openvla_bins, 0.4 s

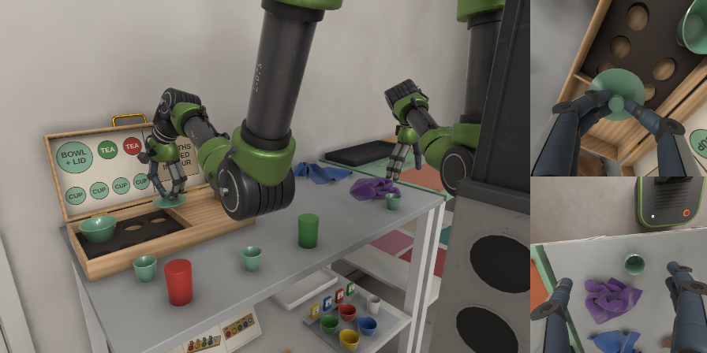R 430 -20 1023, 1 95 32, -79 21 -58, 126, tips 0 -75 146, 12 74 147, -12 74 147. L -255 41 877, 2 94 33, -91 -12 41, 13, tips 0 15 145, 12 -16 146, -12 -15 146. Base. Camera 1290, -1 -95 -32

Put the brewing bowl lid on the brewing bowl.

128 128 128 128 128 128 255 128 128 128 128 128 128 128 128 128 68 138 112 128 105 118 0 128 128 128 128 128 128 128 128 128 128 128 128
